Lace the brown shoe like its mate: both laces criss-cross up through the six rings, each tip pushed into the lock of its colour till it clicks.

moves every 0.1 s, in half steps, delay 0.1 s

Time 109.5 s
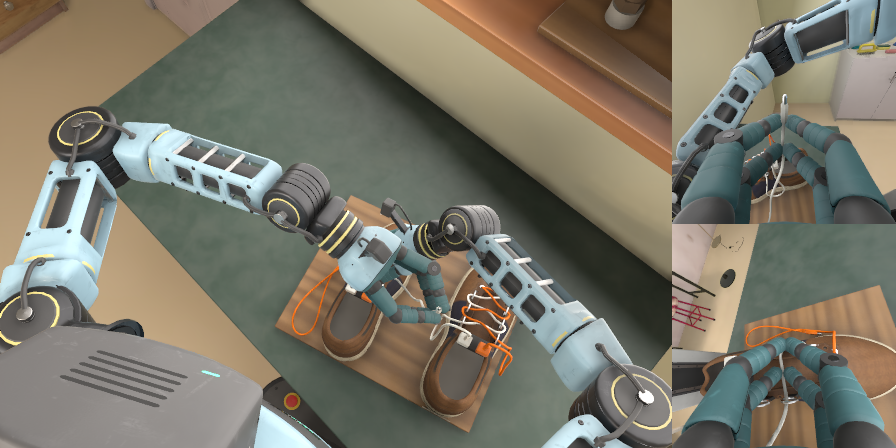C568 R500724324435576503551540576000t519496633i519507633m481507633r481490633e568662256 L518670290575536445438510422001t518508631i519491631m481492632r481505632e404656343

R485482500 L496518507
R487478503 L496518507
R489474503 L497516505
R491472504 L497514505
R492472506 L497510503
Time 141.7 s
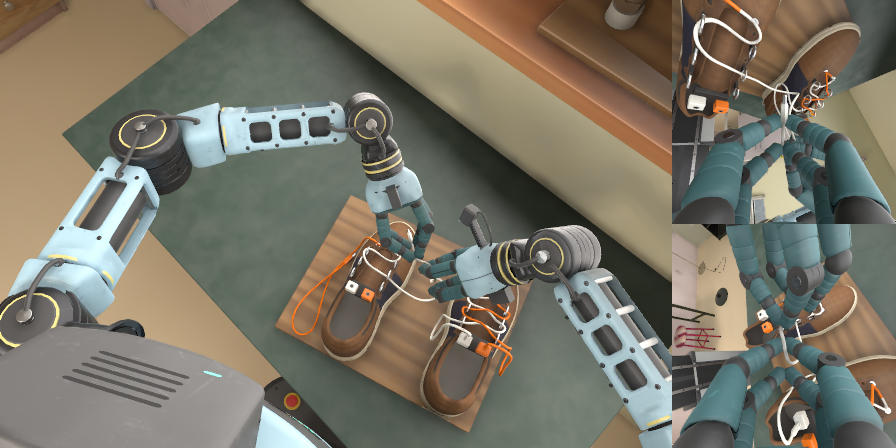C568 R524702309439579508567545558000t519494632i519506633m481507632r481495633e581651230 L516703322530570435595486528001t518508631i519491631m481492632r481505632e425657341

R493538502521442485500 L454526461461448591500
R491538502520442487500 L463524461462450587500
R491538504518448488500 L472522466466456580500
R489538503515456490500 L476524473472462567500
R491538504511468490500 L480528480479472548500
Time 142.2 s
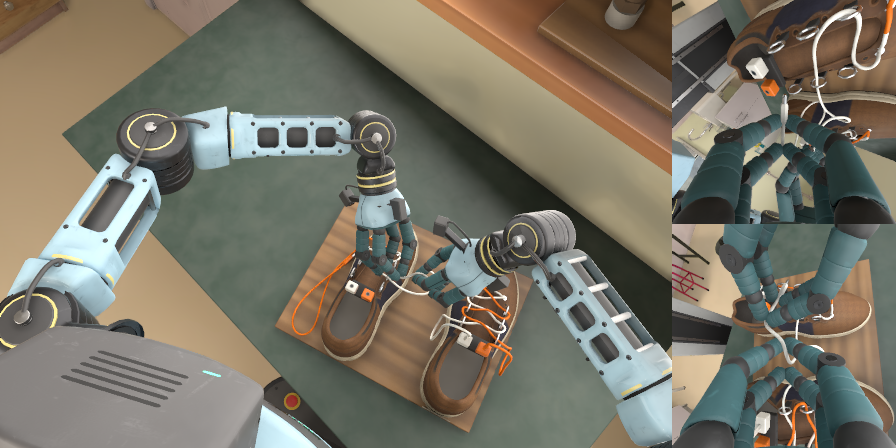C568 R523710309446584497542530586000t519494632i519506633m481507632r481495633e579654239 L507708315512565425570548553001t518508631i519491631m481492632r481505632e427656341

R489538503508480494500 L484532490486482531500
R489536503 L487534494
R489532501502496499500 L488530499
R491524502 L492524500
R494516500 L493516502
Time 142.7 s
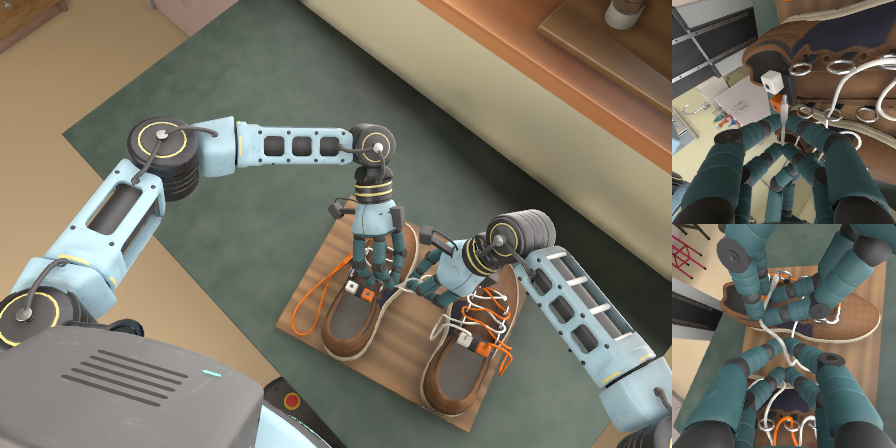C568 R522717310449586494532526591000t519494632i519506633m481507632r481495633e577657243 L505715313508561421554564555001t518508631i519491631m481492632r481505632e428659339

R496510501 L496510501
R498504499
hold
hold
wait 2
R496502499 L496502499497500495500
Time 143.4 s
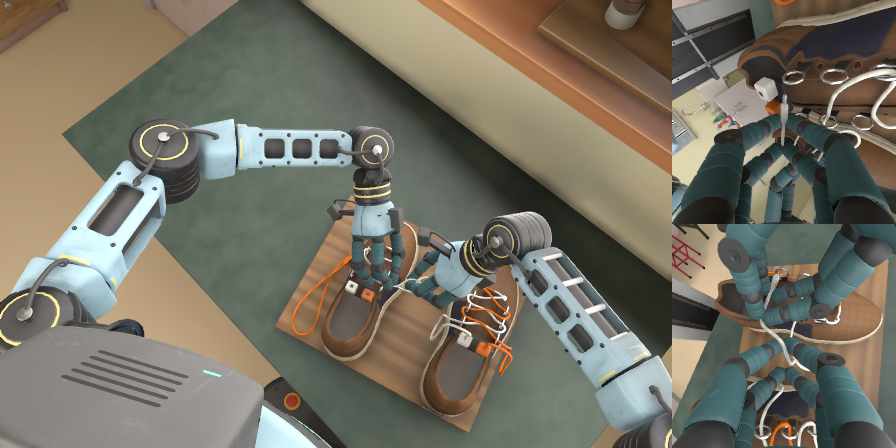C568 R521719311449586494532525591000t519494632i519506633m481507632r481495633e576658243 L504717314508561421554564555001t518508631i519491631m481492632r481505632e428660339

R496504499 L494504500494500490500
R496508499 L492508500492500483500
R494508500 L491508502491500481500
R494508500 L491508502492500483500
L491506502
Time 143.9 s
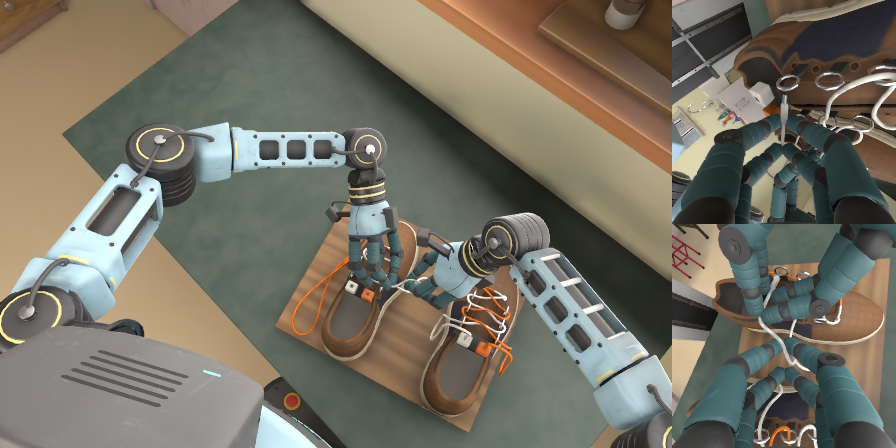C568 R521720311449586494532525591000t519494632i519506633m481507632r481495633e576658244 L504718314513556418559562552001t518508631i519491631m481492632r481505632e426662339

R494504500 L491504502498500493500
R490504499 L489502501
R485506502e494500515 L486504505
R481508503e494498515 L481506509
R478508505 L478506513
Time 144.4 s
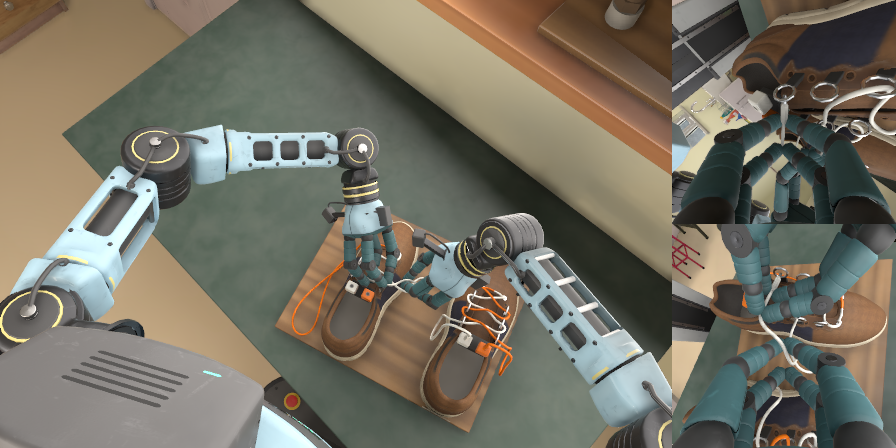C568 R519722311449586494532525591000t519494632i519506633m481507632r481495633e575659245 L502719315515554418561560551001t518508631i519491631m481492632r481505632e424664339

R478508505 L476508512
R479506503 L479506509
R483504502 L483504508
hold
hold
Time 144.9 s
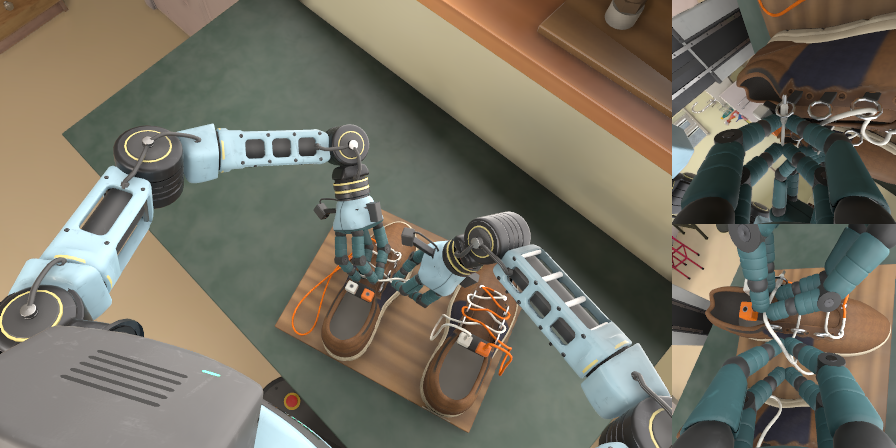C568 R516723312449586494532525591000t519494632i519506633m481507632r481495633e574659247 L498720317515554417561560551001t518508631i519491631m481492632r481505632e421664340

hold
R498500499
L499500498500500500500
hold
hold
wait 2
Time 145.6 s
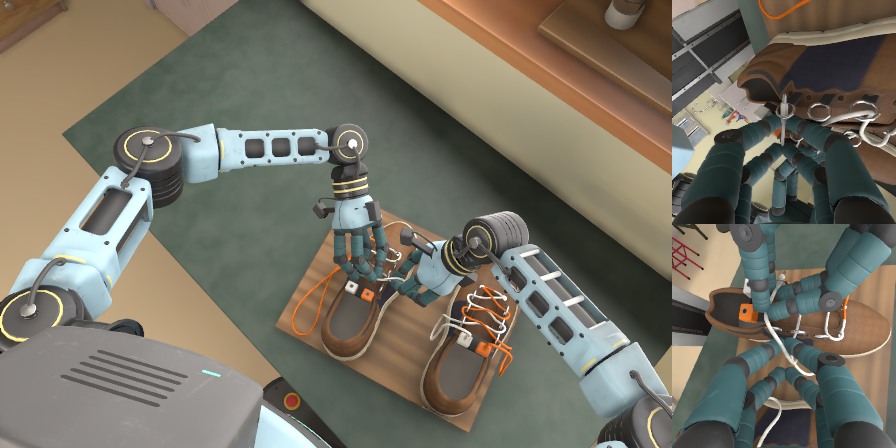C568 R515723312449586494532525591000t519494632i519506633m481507632r481495633e574659248 L498720317515554417561561551001t518508631i519491631m481492632r481505632e421664340

Lt500494497i500510495m500512494r500488494
Lt500498499i500505498m500506497r500496497
Lt500503500i500499499m500499498r500504498
Lt500504500i500497500m500496499r500506499
Lm500495500r500506499
Li500498500
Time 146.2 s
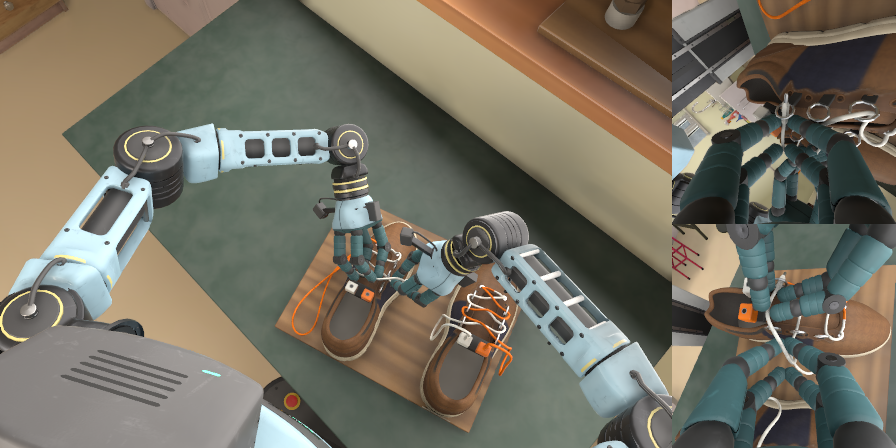C568 R515723313449586494532525591000t519494632i519506633m481507632r481495633e574659248 L498720317515554417561560551006t518511631i519489631m481490631r481509631e421664340

Lm500499500r500502500
hold
L498498499
R496500499
R494500498 L501492504
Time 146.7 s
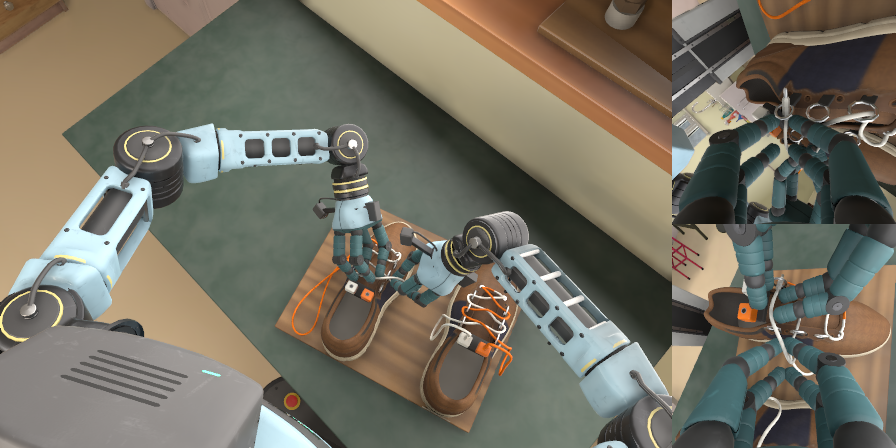C568 R515723313449586494532525591000t519494632i519506633m481507632r481495633e574659248 L498720318515554417561560551008t518512631i519488631m481488631r481512631e421664340

L504484509
L504478516502500501500
L501476519503498503500
R496498499 L489482520512498509500t500503500i500497500m500497500r500503500
L470494521522496518500
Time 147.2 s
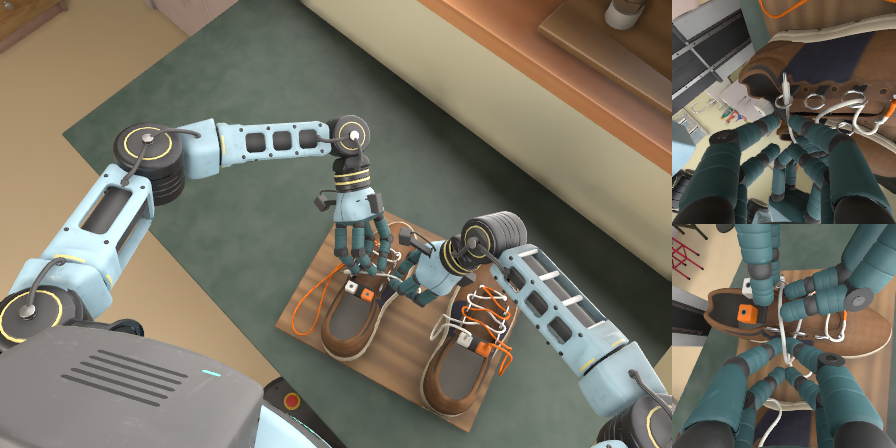C568 R515723313449586494532525591000t519494632i519506633m481507632r481495633e574659248 L499717320515555418560560552008t518512631i519488631m481488631r481512631e422663340

L452504518533496525500r500502500
L440512515538494529500
L441514513538494529500
L447514511533496525500
L463510507524496519500
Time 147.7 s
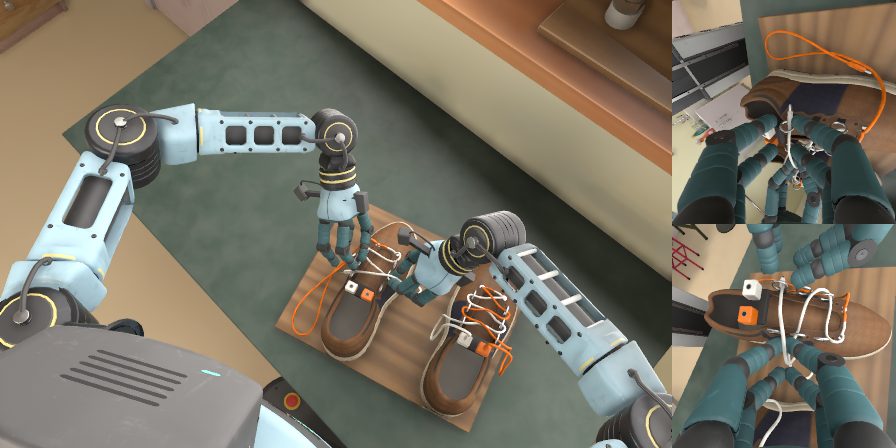C568 R514723313449586494532525591000t519494632i519506633m481507632r481495633e574659248 L489719324507574433548556567014t518515631i519485631m481485631r481515631e415655343

R501500498 L479504503
L490502499507500506500
hold
hold
hold
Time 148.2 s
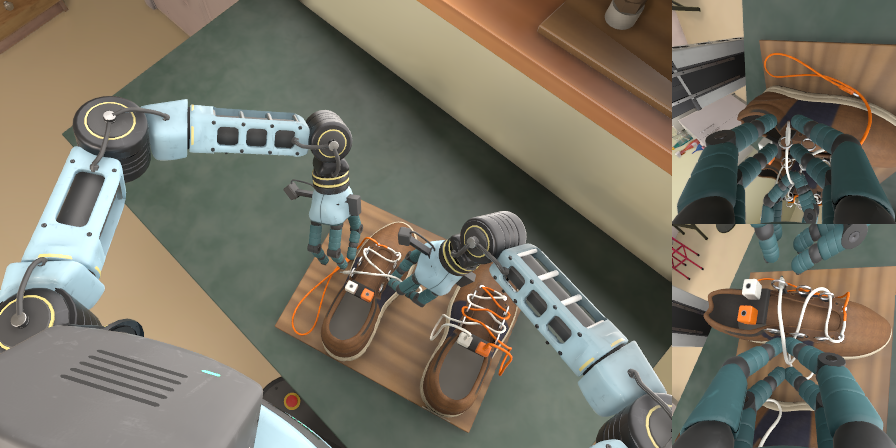C568 R514723313449586494532525591000t519494632i519506633m481507632r481495633e574659248 L486720325503580440544553572014t518515631i519485631m481485631r481515631e413652343

L497502495504494499500t500498500i500502500m500502500r500498500
L496506491509488496500i500504499m500504499r500496499
L495514486518478494500t500498499i500505498m500505498r500496498e468486502
L494518482523472492500i500503499m500503499r500497499e458480501
L493522480525470492500t500500501i500499501m500499501r500501501
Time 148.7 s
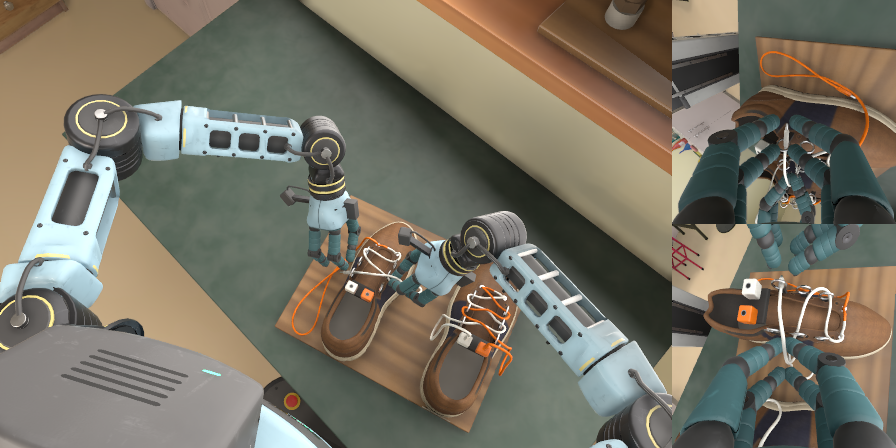C568 R515723313449586494532525591000t519494632i519506633m481507632r481495633e574659248 L485722324508583445539548578008t518513630i519488630m481489630r481512630e410651344

L493522480520474493500t500500501
L494520484514482495500
L495520488
L496518491
L498514493
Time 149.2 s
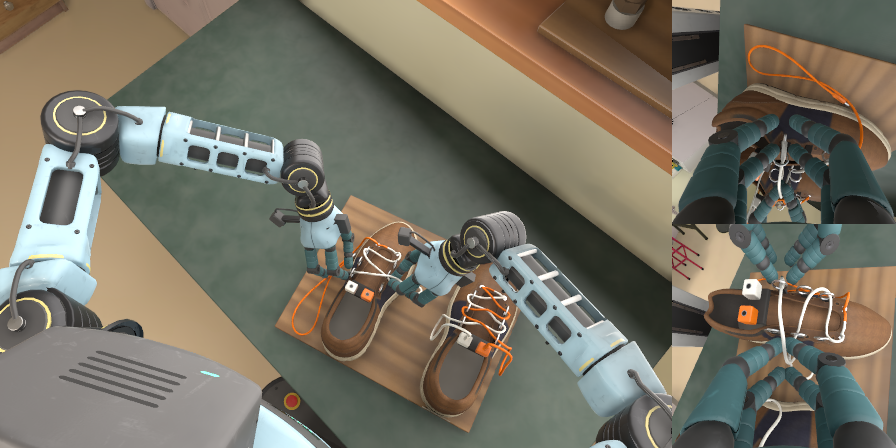C568 R514723313449586494532525591000t519494632i519506633m481507632r481495633e574659248 L484726322518588457529537588010t518513631i519487631m481487631r481513631e404648344

hold
hold
hold
L499500498t500495500i500506500m500505500r500494500
hold
Lt500495500i500506500m500506500r500494500
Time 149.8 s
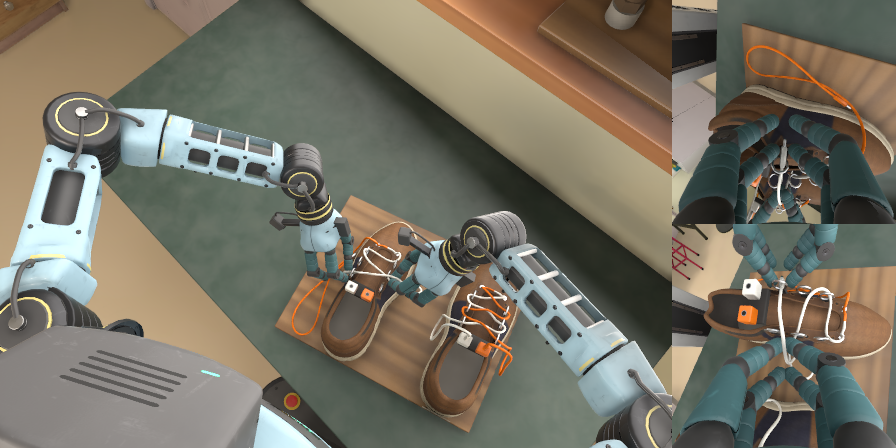C568 R514723313449586494532525591000t519494632i519506633m481507632r481495633e574659248 L484728321519588457529537588008t518512631i519488631m481488631r481512631e404649344

Lt500495500i500505500m500501500r500500499
Lt500498499i500504498m500506497r500495497
Lm500506497r500494497
hold
hold
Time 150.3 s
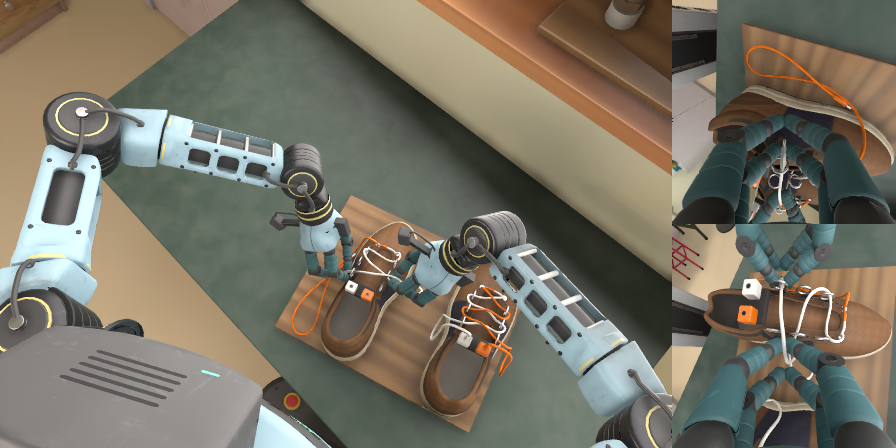C568 R514723313449586494532525591000t519494632i519506633m481507632r481495633e574659248 L484728321518588457529537588000t518507631i519494631m481490631r481509631e404649344

hold
hold
hold
L501498498
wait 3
Rt500505498i500491496m500493497r500507497
Rt500500499i500497497m500498498r500501498
Rt500495499i500504498m500504499r500495499
Rt500494499i500506498m500505499r500493499
Rt500495499r500494499
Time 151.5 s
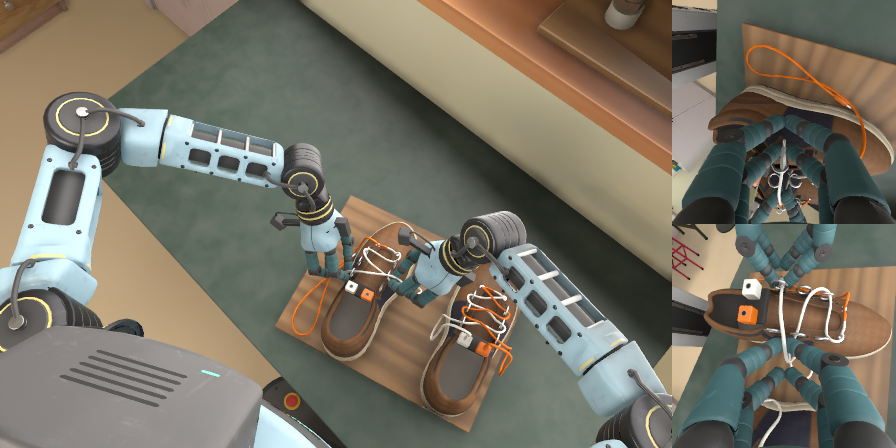C568 R514723313449586494532525591000t519492632i519508632m481509632r481493632e574659248 L485728321518588457529537588000t518507631i519494630m481490631r481509631e404649344

hold
Ri500502500
hold
hold
hold
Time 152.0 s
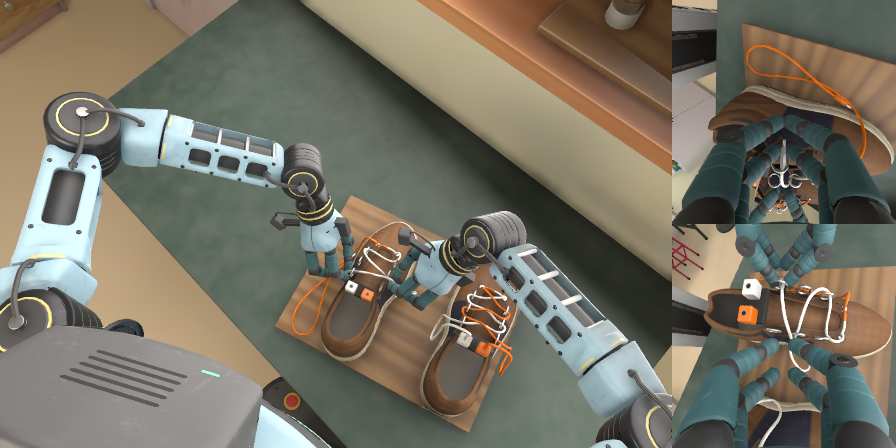C568 R514723313449586494532525591008t519488631i519512631m481512631r481488631e574659248 L485728321518588457529537588000t518507631i519494630m481490631r481509631e404649344

L499498498501500502500
L496496499504502507500
L496494499506506518500
L494490498509510529500
L494486500513512538500
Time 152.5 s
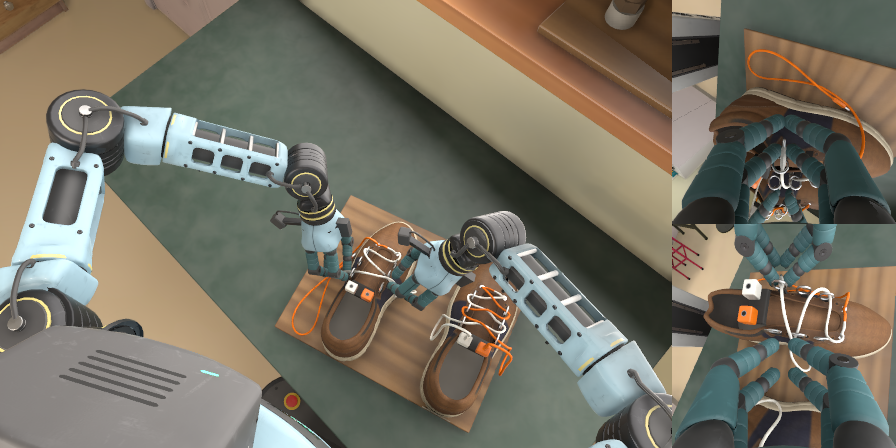C568 R514723313450586494532525591009t519488631i519512631m481512631r481488631e574659248 L484727321513590458529537588000t518507631i519494630m481490631r481509631e405648344

L491484502515512545500
L487482503516514548500
L482480506516514550500
R499496498 L477480508514514547500
R501490498 L473482509514512541500
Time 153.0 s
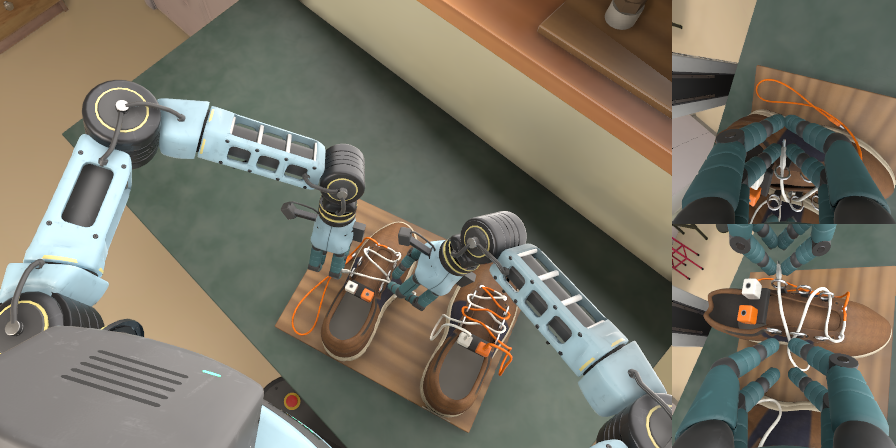C568 R515723313449586494532525591009t519488631i519512631m481512631r481488631e574659248 L481724323481593468525537590000t518507631i519494630m481490631r481509631e420643343

R504482501 L468484510510510532500
R507472504 L466484512508508523500
R509460506t500496500i500504500m500504500r500496500 L463480513506508516500
R512446509 L463470515508508510500
R511428513t500497500 L466456518508510500500
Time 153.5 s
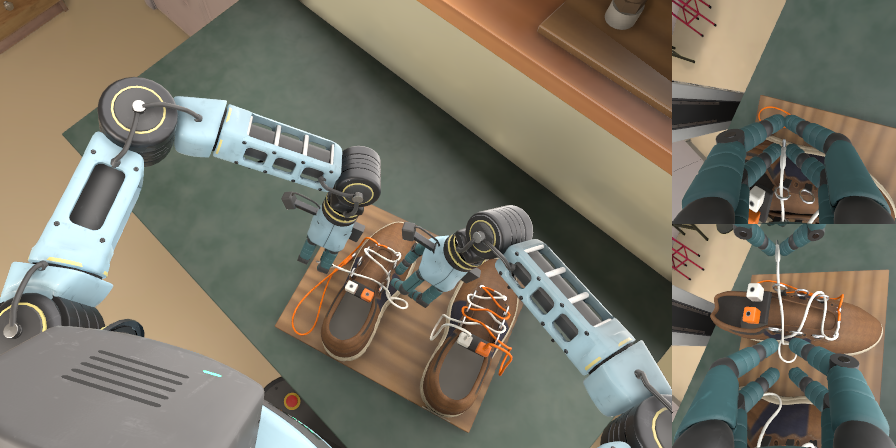C568 R516719313449586494532525591012t519486631i519514631m481514631r481486631e574658248 L475721325462589476524535590000t518507631i519494630m481490631r481509631e426640342

R510408517500504500500 L475442518512514487500
R502400517503510503500 L481430518515518475500
R490404514505520503500 L485422517517522467500
R477416508509528506500 L487418517517522465500
R468430504511534507500 L489418518515524465500
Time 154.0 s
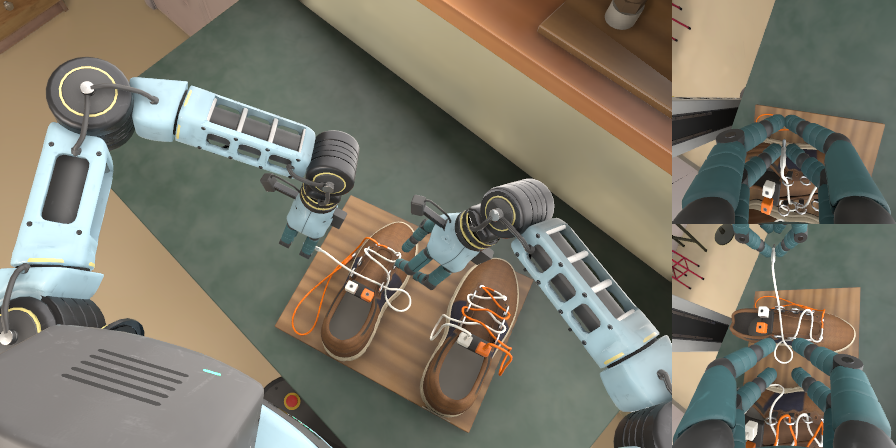C568 R517701317448586499538524589016t519484631i519516631m481516631r481484631e576652247 L471709330472595488538523590000t518507631i519494630m481490631r481509631e416631343

R465436501512538509500 L491418518515524465500e417460486
R463440500514538510500e514476471 L491420518516524463500e416466482
R462440502514540510500 L491424520516522463500
R458442503514540510500 L490434522517524461500
R447444505514540510500 L489446526518524461500
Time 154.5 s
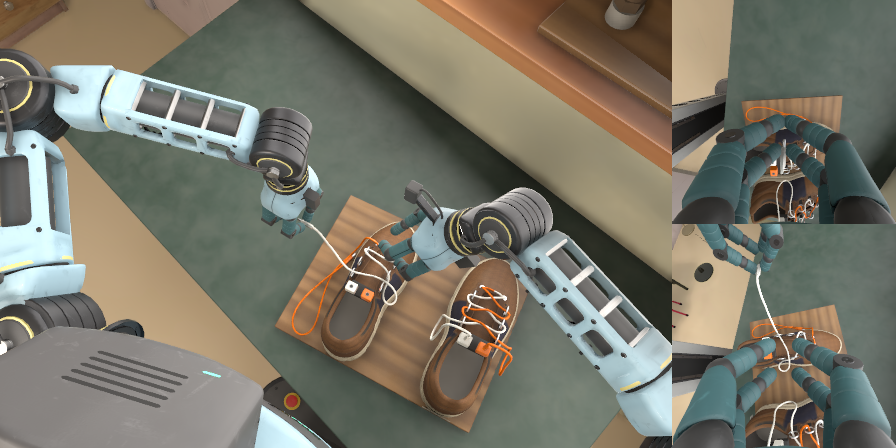C568 R510688318447582521559519578016t519484631i519516631m481516631r481484631e578647242 L469693334496600501555501584000t518507631i519494630m481490631r481509631e398624340

R433450509514540510500 L490454528519524459500
R420454514512540509500 L490460530519524459500
R408458519512540509500 L490462530519526459500
R402460520513538512500 L490462530519526459500
R399462521513538512500 L490462528519524459500
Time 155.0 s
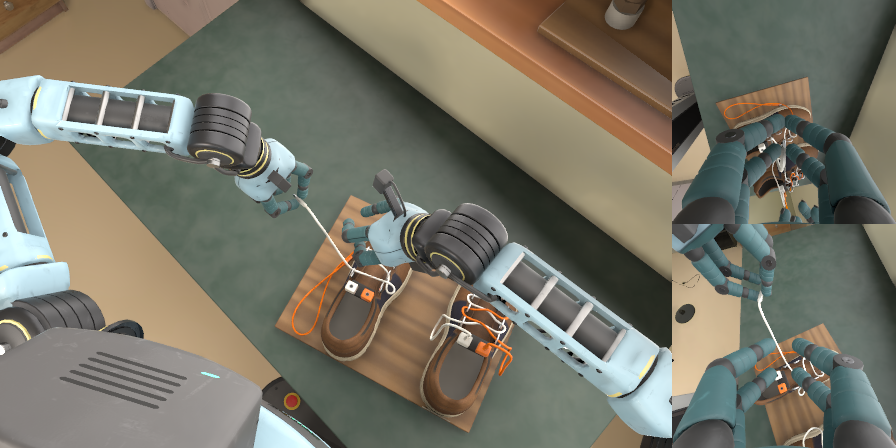C568 R496679322451576542578517561016t519484631i519516631m481516631r481484631e578643244 L469684340525596512565474571000t518507631i519494630m481490631r481509631e380626335

R409466517514534510500 L492468523515520465500
R426472514510528509500 L495476517512516472500
R450480508509520506500 L497484510508510484500
R474488504
hold
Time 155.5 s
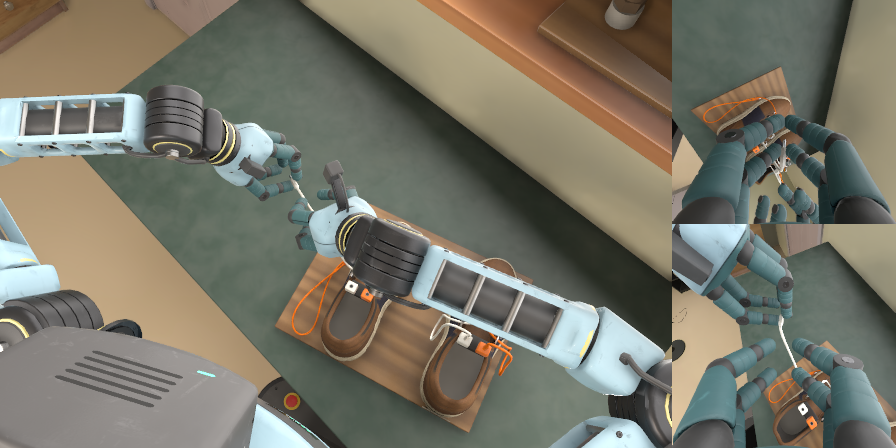C568 R481673326457570557588517545016t519484631i519516631m481516631r481484631e571639257 L468679345546588515566455560000t518507631i519494630m481490631r481509631e367632328

hold
hold
hold
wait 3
R503500497
hold
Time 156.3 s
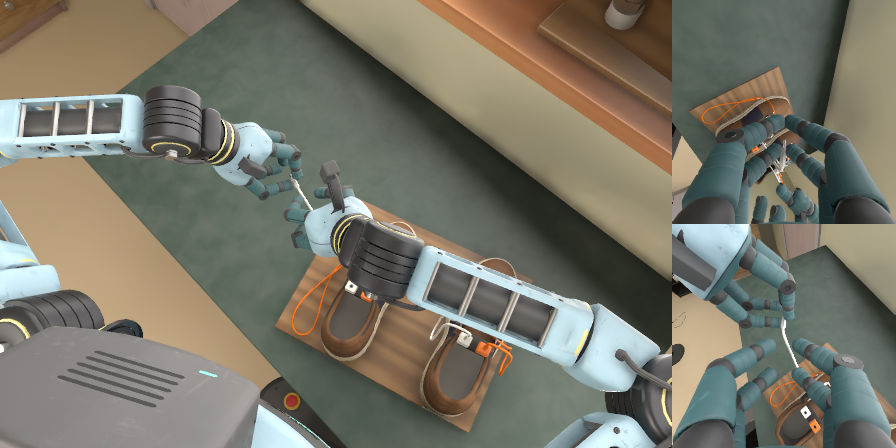C568 R480673326457570558588517544016t519484631i519516631m481516631r481484631e570639258 L468679345546587516566454560000t518507631i519494630m481490631r481509631e366633328

hold
hold
R497500503489502495500
R491504512478502490500
R484508523463502482500
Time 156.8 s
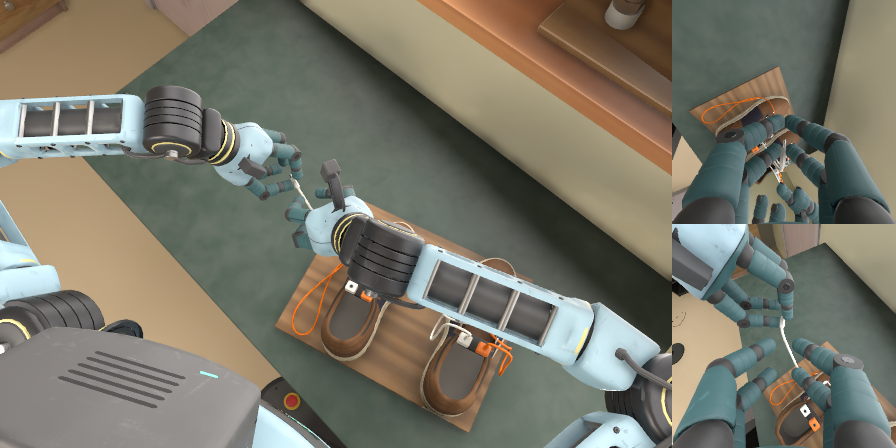C568 R480673327458572556588517543016t519484631i519516631m481516631r481484631e570639258 L468678345546587516566454560000t518507631i519494630m481490631r481509631e366633328

R476512529456502478500 L501500498
R476514527462500480500e434468563
R479516517473500485500
R487514509
R493512502t500505500i500494500m500494500r500505500
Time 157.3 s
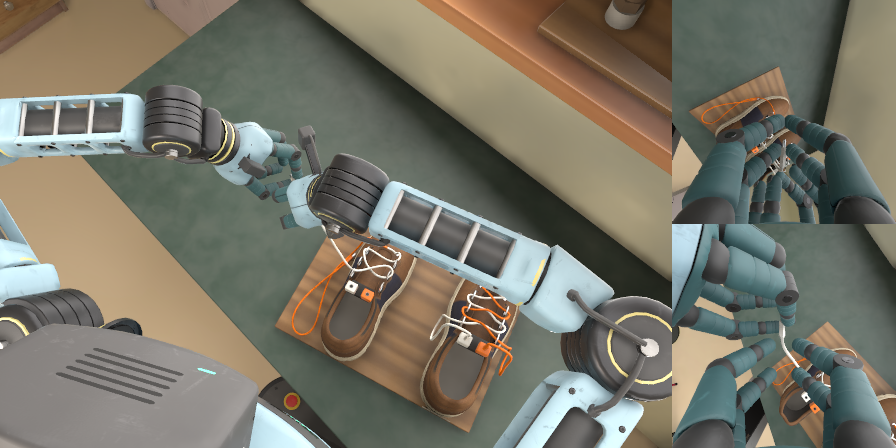C568 R476677332468588537591517539016t519484631i519516631m481516631r481484631e559633270 L468679345546587516566454560000t518507631i519494630m481490631r481509631e367632328

R500508500
Rt500505500i500494500m500494500r500505500
Rt500505500i500494500m500494500r500506500
Rt500505500i500494500m500494500r500505500
Rt500505500i500494500m500494500r500506500
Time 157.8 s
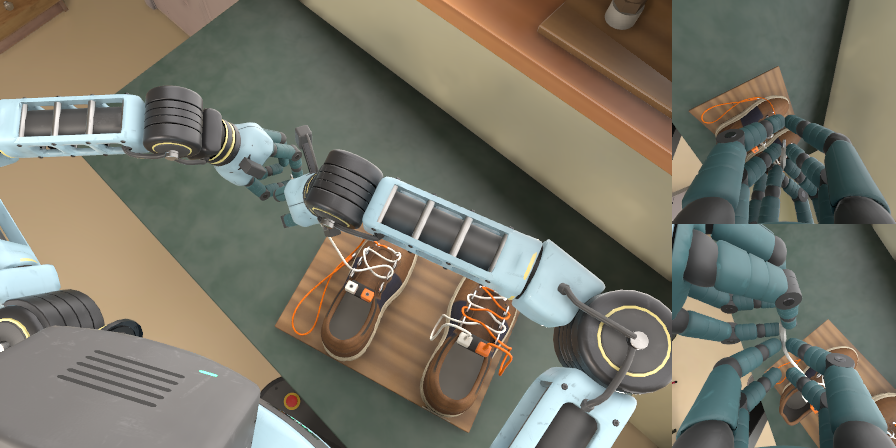C568 R476678332469588536591516538002t519490631i519509632m481509631r481490631e557633272 L468679345546587516566454560000t518507631i519494630m481490631r481509631e367632328

Rt500500499i500493500m500494500r500506500
Ri500498499m500494500r500506500
Rt500500499m500494499r500507499
Rt500506498i500492496m500493496r500507496
Rt500508497i500489495m500490494r500510494
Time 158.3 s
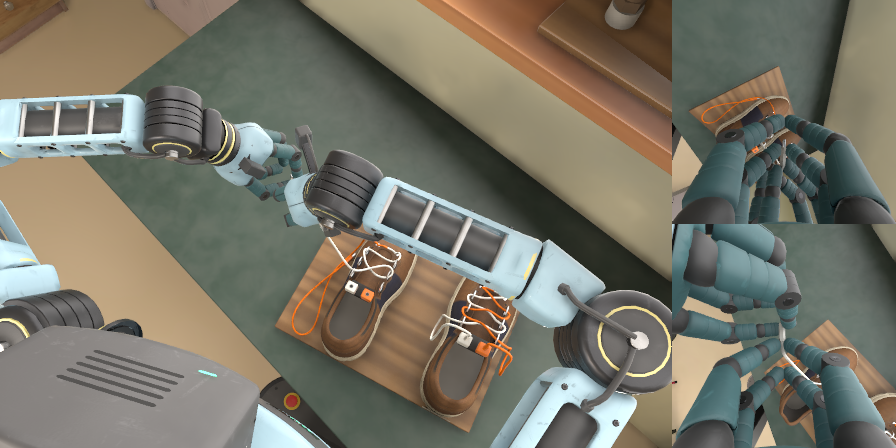C568 R476678332469588536591516538002t519489631i519507632m481506633r481493633e557633271 L468679345546587516566454560000t518507631i519494630m481490632r481509631e367632328

hold
Rt500507498
hold
Ri500488495m500490495
Rt500507497
Rm500489495r500510495
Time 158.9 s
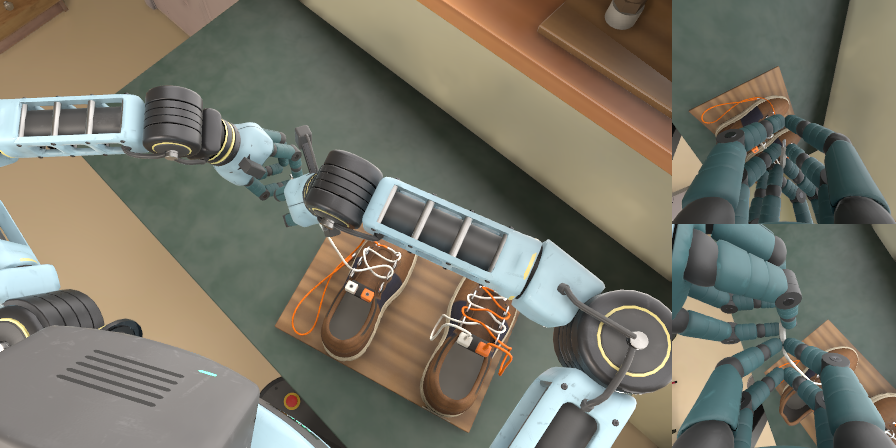C568 R476678332469588536591516538000t519491631i519507632m481505632r481494632e557633272 L468679345546587516566454560000t518507631i519494630m481490632r481509631e367632328

Rt500508497i500487494r500511495
hold
Rm500488495r500512495 Li500502499m500505498r500495498
Ri500486494 Lt500504500i500496500m500499499r500501499
Rm500488494r500512494 Lt500514501i500486501m500489500r500511501
Rt500509496i500485493m500487493 Lt500519501i500480501m500483500r500518501
Rr500513494 Lt500516500i500482500m500484500r500517500
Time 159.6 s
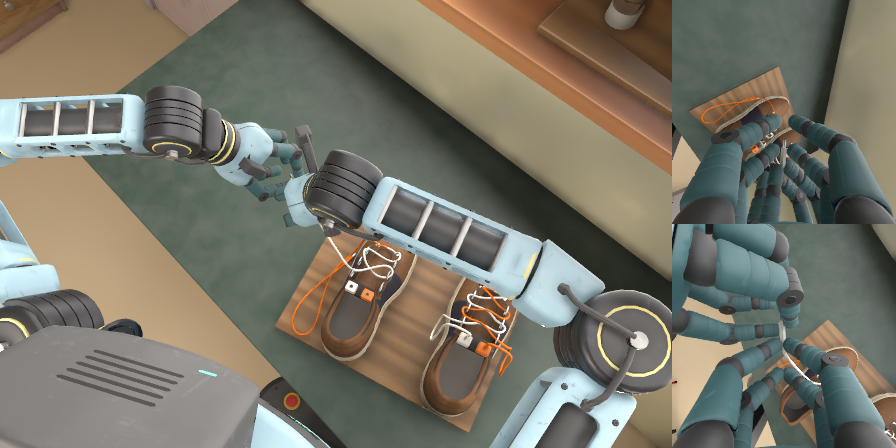C568 R476678332469588536591516538000t519491631i519507632m481505632r481494632e557633271 L468679345546587516566454560013t518516631i519486631m481485631r481514631e367632328

hold
Rm500487493
Rt500510496i500484492m500486493r500514493 Li500498500r500502500
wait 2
Rm500485493r500515493
Ri500483492 L501494496
Rt500511495m500485492r500515492 L499488498
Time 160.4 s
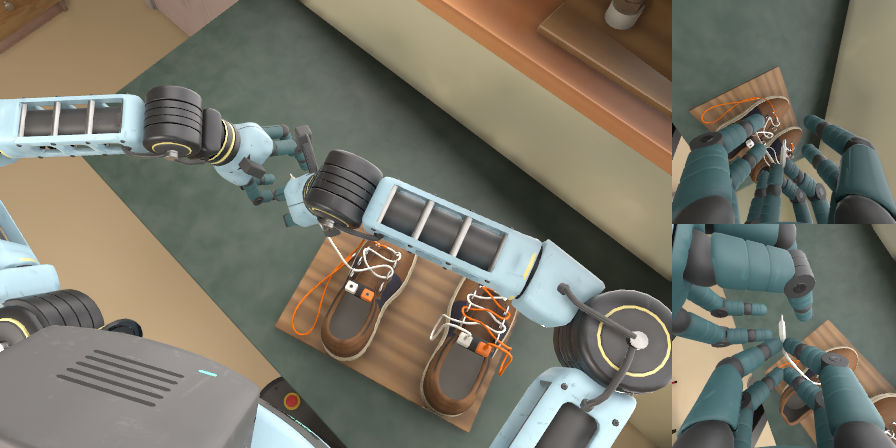C568 R476678332469588536591516538000t519491631i519507632m481505632r481494632e557633272 L468679345546587516566454560040t518528631i519472631m481472631r481528631e367632328

R499498498i500483491m500484492r500516492 L499474498
R499496498i500482491 L498464499498502501500
R498492499m500484491 L499458502492504506500
R498490499 L499462502486506513500
R498490499t500512495m500483491r500517492 L503472503478510521500
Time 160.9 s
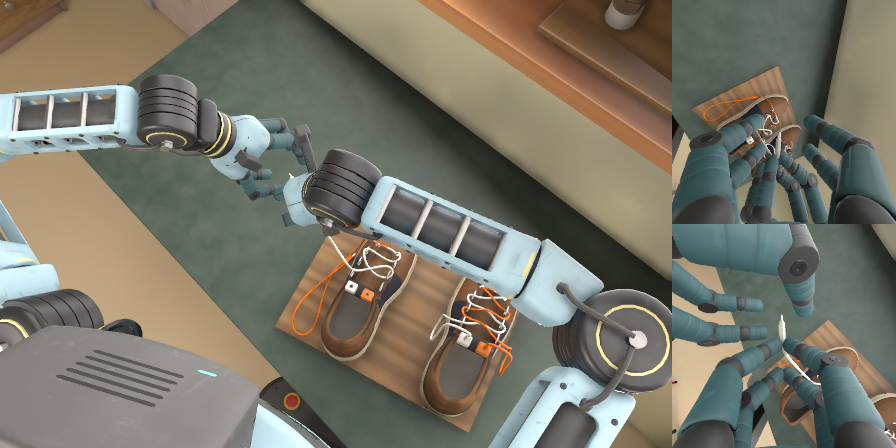C568 R475678332469588536591516538000t519491631i519506632m481505632r481494631e557633272 L467674345545588514567456560040t518528631i519472631m481472631r481528631e367631328

R501494498499500502500i500481490r500517491 L505484503471514530500
R508506492497502503500 L507492504464516536500
R516518486497502505500r500518491 L508496502463518538500e585468539
R525532476494504507500 L508496500466516534500e579470531
R531542469494504509500 L507496498474514526500
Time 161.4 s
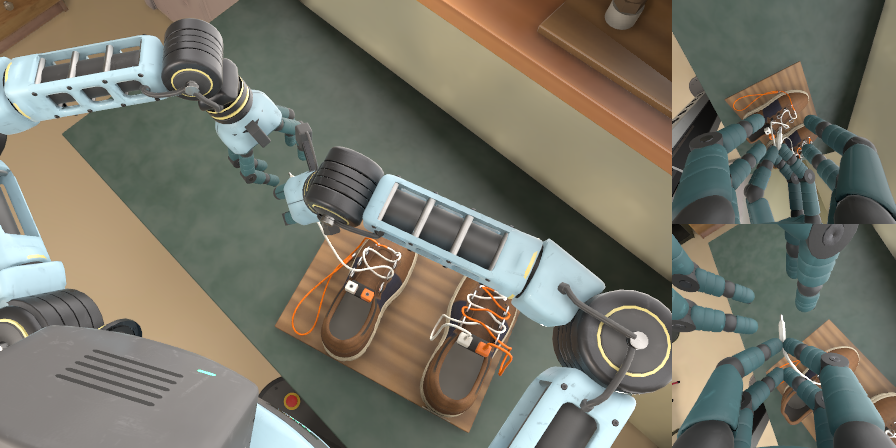C568 R476678332468588535591518538000t519491631i519506632m481505632r481494632e558633271 L467671346527596493578482560040t518528631i519472631m481472631r481528631e378626334

R536548464491506510500 L503498497483508518500
R538550465489506511500
R538552465485510517500
R536550466479514524500
R533544469469520537500
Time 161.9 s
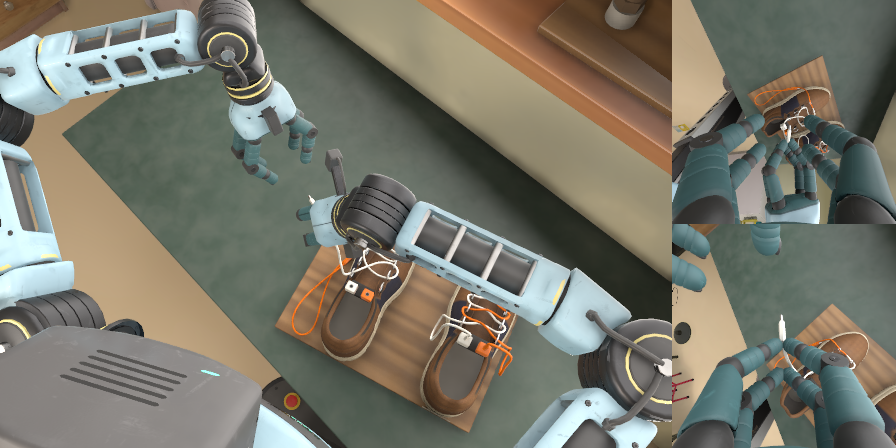C568 R483687326463588531591527532000t519491631i519506632m481505632r481494632e565640265 L468671346514597480583500556040t518528631i519472631m481472631r481528631e386623337

R530538471458526549500
R529532475449532561500
R527530476443536566500
R525528478439542567500
R523526477438544562500
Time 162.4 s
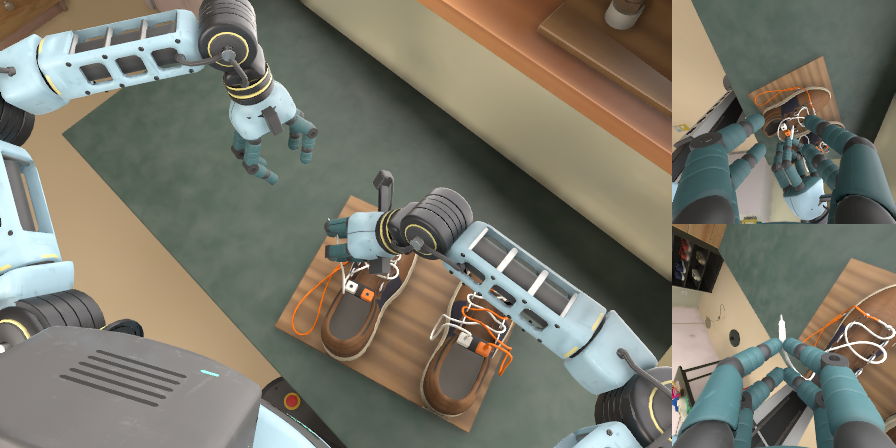C568 R488695320439577516579561504000t519491631i519506632m481505632r481494632e572652254 L468671346514597479583500556040t518528631i519472631m481472631r481528631e387623337

R514520477436552547500e514534456
R508514477434556532500e513510468
R500510477429562517500
R495508478426564507500
R493506480423564502500
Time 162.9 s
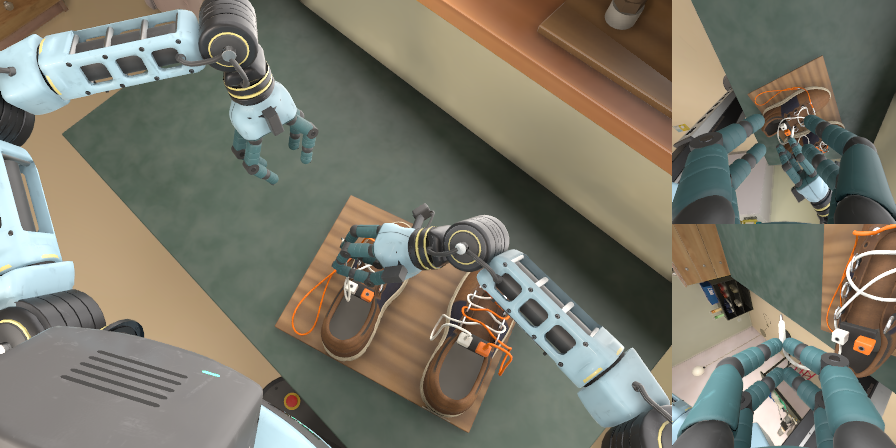C568 R491698316421561512548572450000t519491631i519506632m481505632r481494632e575659245 L468671346514597480583500556040t518528631i519472631m481472631r481528631e386623337

R492506481421564500500
R494508484422566498500
R496510484422564498500
R498514485428560498500
R499516487436554498500
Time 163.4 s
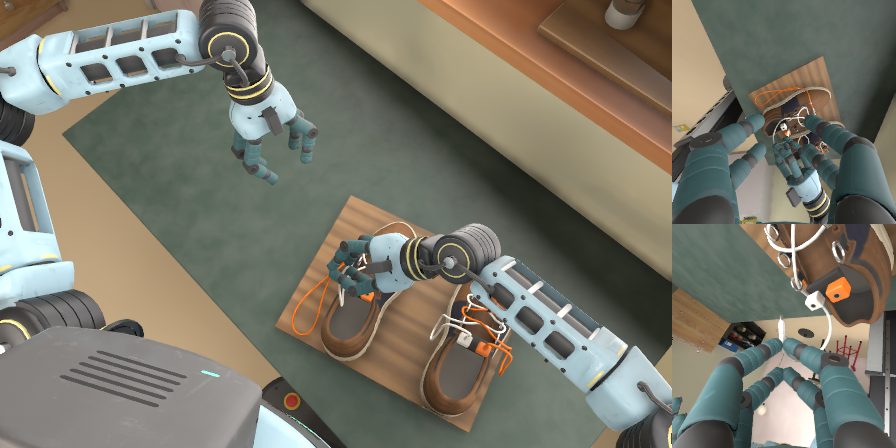C568 R490700313426566513513532406000t519491631i519506632m481505632r481494632e576653246 L468671346514597480583500556040t518528631i519472631m481472631r481528631e387623337

R499518489453540498500
R500518494469526500500
R499516496484514500500
R499512496492506500500
hold
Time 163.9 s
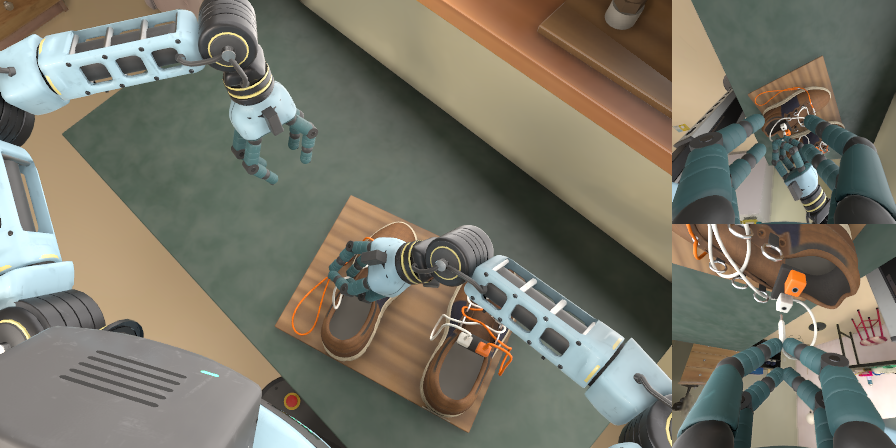C568 R489704311430570510487501401000t519491631i519506632m481505632r481494632e576650248 L468671346514597480583500556040t518528631i519472631m481472631r481528631e387623337

hold
hold
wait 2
R501500498499500502500
R500500500497500503500
R500502500495500505500
